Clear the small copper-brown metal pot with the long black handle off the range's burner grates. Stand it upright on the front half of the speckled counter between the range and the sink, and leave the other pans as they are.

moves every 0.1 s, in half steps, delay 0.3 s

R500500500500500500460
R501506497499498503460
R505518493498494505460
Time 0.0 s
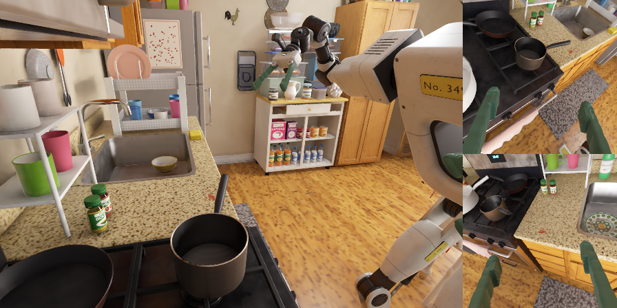C523 R534533484446563445435511576124e620525567 L564539312441566546554489584124e664516234

R510536489498490510500
R514550482497484517460
R516560474495478522460
R520570468497474526468
R519574462498474528500
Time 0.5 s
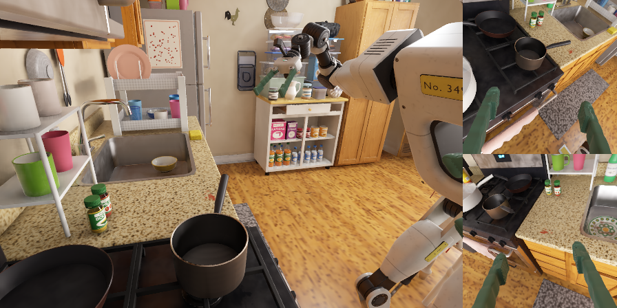C523 R535539482445560441431507572095e623529567 L564539312441566546554489584124e664516234

R517574456498474528500
R515570453500474529500e540540485
R511568448502472528500
R507564441504472527500
R502558435507474528500
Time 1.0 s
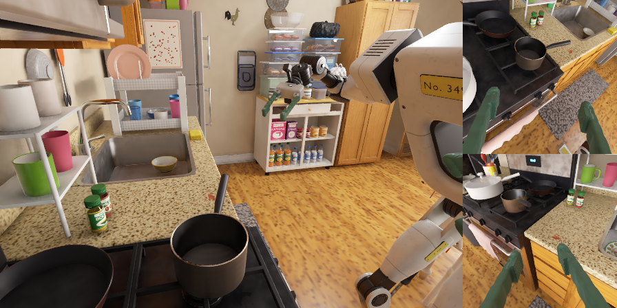C523 R539557472448546428416490554056e639546564 L565539312441566546554489584124e664516234

R497550430510476526500
R491540427513476523500
R489530432513480518500
R491518453510488511500
R493508472505494506500
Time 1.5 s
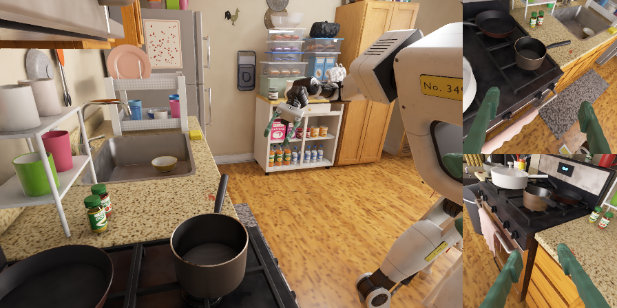C523 R540573455457539419411466531056e636549563 L565539312441566546554489584124e664516234

R495502480504496503500
R495500480505494502500
R493502481505496502500
R492502479504496503500
R496502478504496503500e461462497
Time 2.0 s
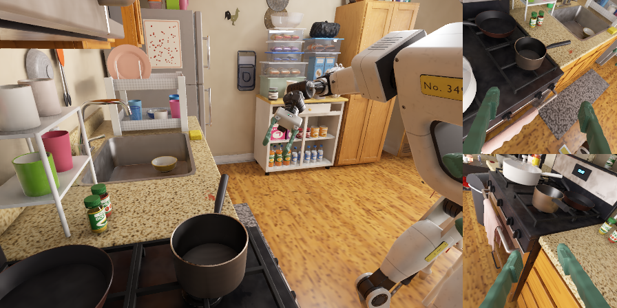C523 R538576445461542418412458520056e620540565 L565539312441566546554489584124e664516234

R495502485504496505500e469474495
R492502488504498505500
R493504486504496503500
R491502478505496502500
R489498472507494501500
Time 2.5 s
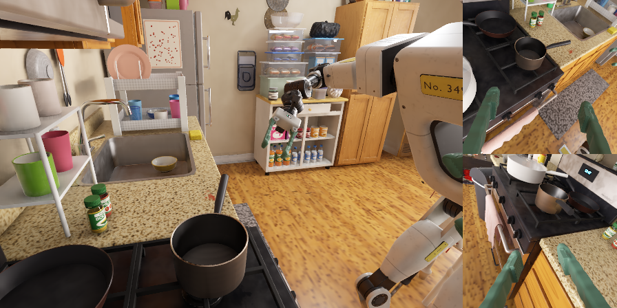C523 R536577440463544419413454515056e609531564 L564539312441566546554489584124e664516234

R487496468510494502500
R488496466510494502500
R488496466510494502500
R486496467510496502500
R484494466510496502500
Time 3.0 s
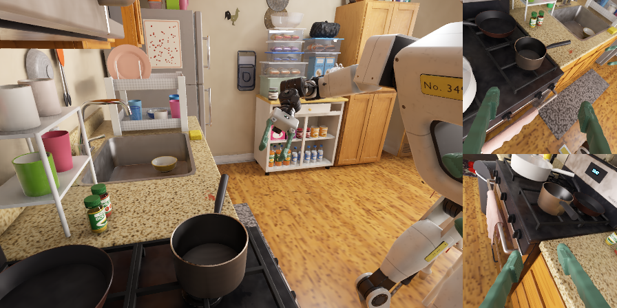C523 R533576432466549420413451507056e600547557 L564539312441566546554489584124e664516234

R481492460511494499500
R480488454513492498500
R477486451513492500500
R476486450515492499500
R473484444517492498500
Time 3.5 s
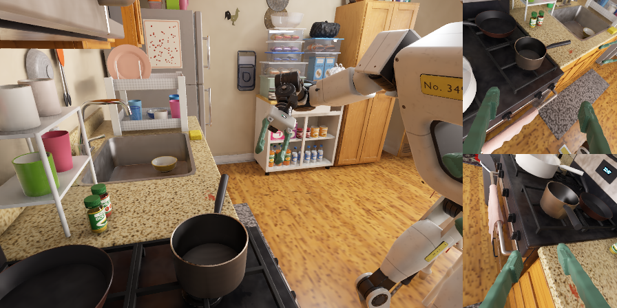C523 R530575423470555422413451499056e587554547 L565539312441566546553489584124e664516234

R470480439519492498500
R466478434520492495500
R464476431522490494500
R465476428522490494500e421430391
R464478426523488493500e431408398
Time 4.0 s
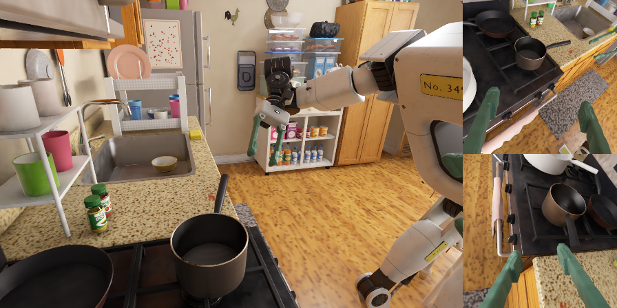C523 R522570408476566429413453485056e564553526 L564539312441566546554489584124e664516234

R464480424523486493500e442394397
R465486423523486493500e454392396
R468492424522484494500e469396395
R469498426519484493500e481398391
R472506427518482496500e496410391
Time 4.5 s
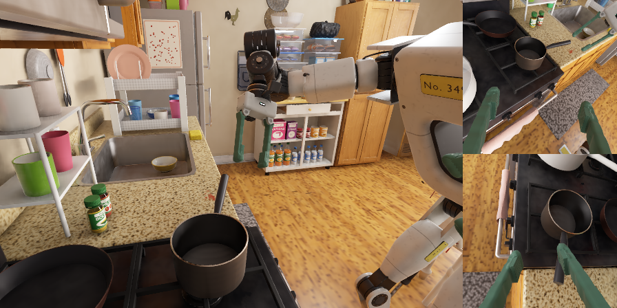C523 R513565388489581442413464466056e544533497 L564539312441566546553489584124e664516234

R478520431517480498500e505428382
R485524441512482501500e510446402
R491526458508486503500e513466434
R494520478504492503500e506482466
hold
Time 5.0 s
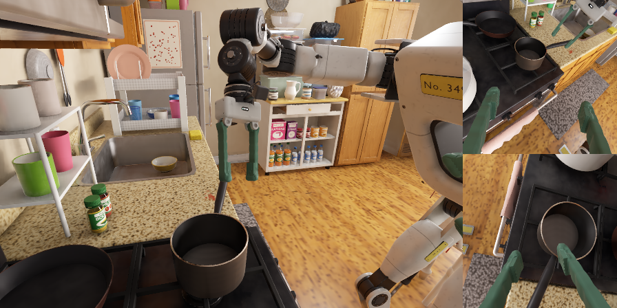C523 R506566369502590456419476446056e540507467 L564539312441566546554489584124e664516234

R500500500
hold
R502502499500500500500
hold
hold
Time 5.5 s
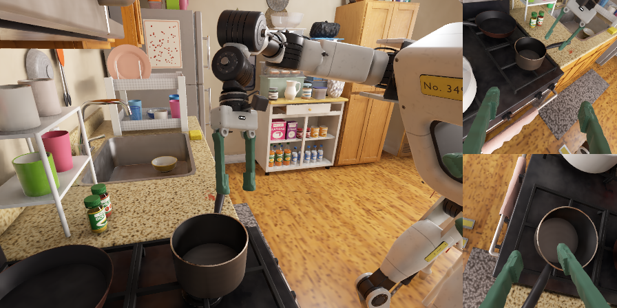C523 R505570365503591459422476442056e542502457 L564539312441566546554489584124e665516234

hold
R502500499
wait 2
R499502498
R497512499
R495526498e499504498
R492546493500502500500e497506495
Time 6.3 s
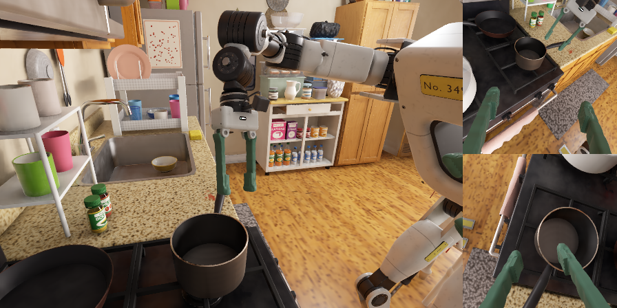C523 R505570365503591459422476442056e542502457 L564539312441566546554489584124e664516234

R494560487e499512494
R500570482500502500500e499526489
R502566477
R504560480
R503546483
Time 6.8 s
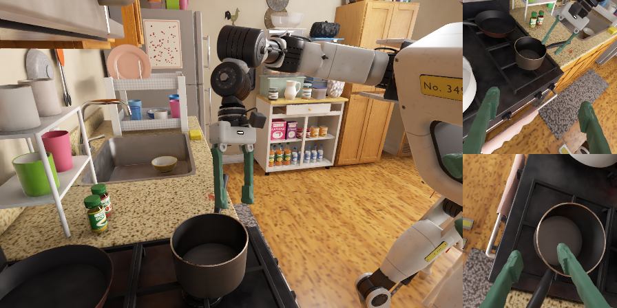C523 R504579363504591459422477442056e542504456 L565539312441566546554489584124e664516234

R503532488
R504526489
R502514495
hold
hold
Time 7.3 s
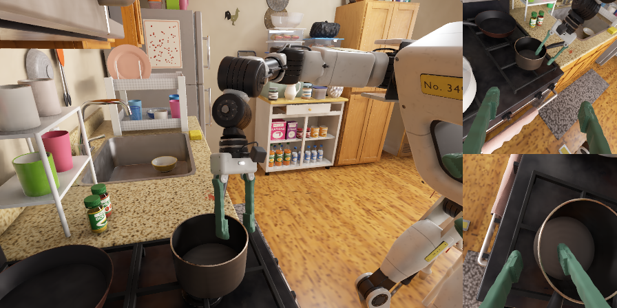C523 R505594358503591459422477442056e542512451 L564539312441566546554489584124e665516234

hold
hold
hold
R498498501
hold
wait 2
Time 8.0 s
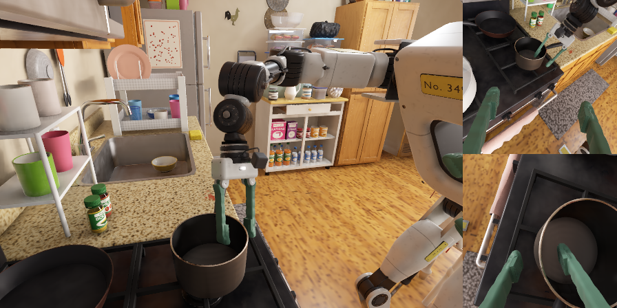C523 R505595358503591459422477443056e542513451 L564539312441566546554489584124e665516234

R500500500500500500460
R500500500500500500460
R500500500500500500460
R500500500500500500460
R500500500500500500460
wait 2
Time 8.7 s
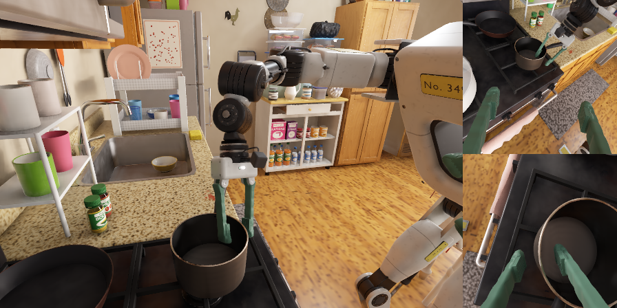C523 R505594358503591459422477443040e542513451 L564539312441566546554489584124e665516234

hold
R500494500
R500484500
R500468500
R500452500
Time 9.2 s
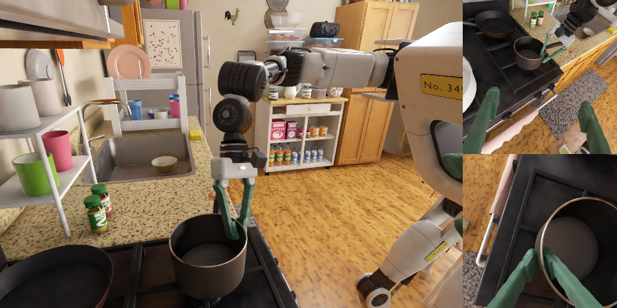C523 R505595358503591459421477443004e542513451 L564539312441566546554489584124e665516234

R500450500
R500458500
R500472500
hold
hold
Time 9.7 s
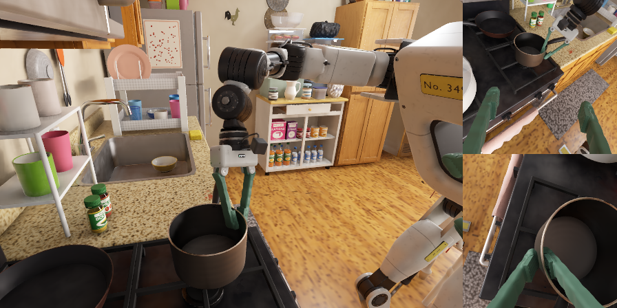C523 R505587358503591459421477443004e542508451 L564539312441566547554489584124e665516234

hold
R496494511499502503500
R492490526
R486486545499504503500
R482484560498506501500
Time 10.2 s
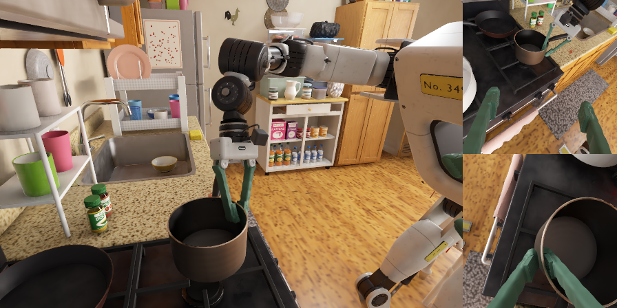C523 R505583358504591459421477443004e542506451 L564539312441566546554489584124e665516234

R477482576498510501500
R473484586500514500500
R470486594500516500500
R470488594500516500500
R470490594500516500500
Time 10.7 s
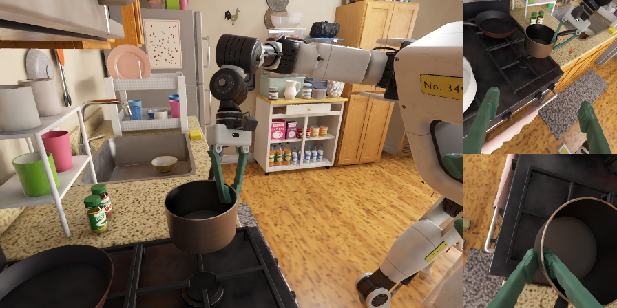C523 R500580373500591458418476448004e540505464 L564539312441566547554489584124e665516234

R470494594501516502500
R470500594501516502500
R472508594501516502500
R474520593500516500500
R474532588500514500500
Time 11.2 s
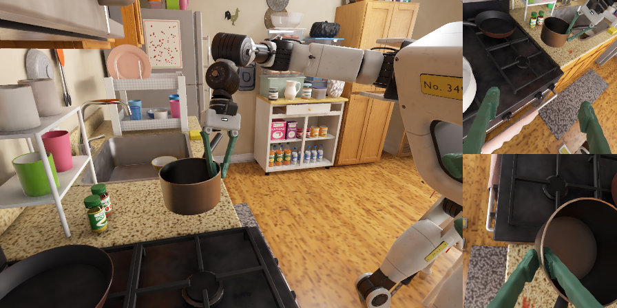C523 R492578398494591459411476461004e541505486 L564539312441566547554489584124e665516234

R476550574501510502500
R480566556501506502500
R490570534501504502500
R494564516
R499550507
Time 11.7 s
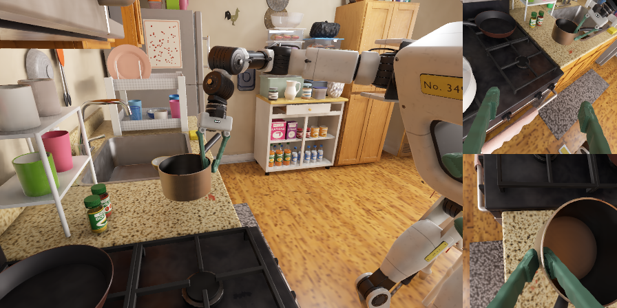C523 R485588420489591460407477472004e544510502 L564539312441566546554489584124e665516234

R501536502
R501526502
R500520500
R500510500
hold
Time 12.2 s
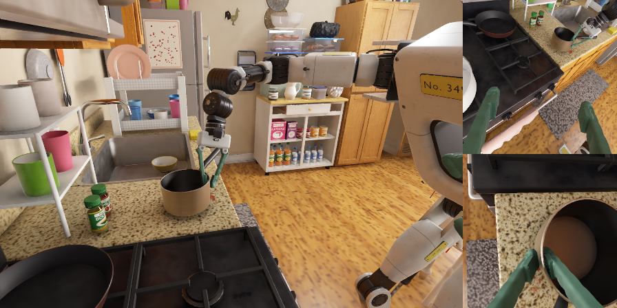C523 R484603424489591460406477473004e545518505 L564539312441566546554489584124e665516234

hold
R502502499500500500540
R502502499500500500540
R502502499500500500540
R500502500500500500540
R498500501500500500534
